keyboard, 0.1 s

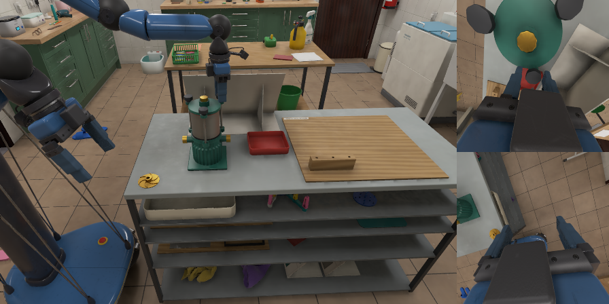R -281 354 457, 43 90 -5, -11 0 -99, 94. L -31 423 911, 0 100 0, -23 0 97, 43. Base. Camera 682, -1 59 80, 100 1 0

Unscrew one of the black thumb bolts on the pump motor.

L> r1 x40
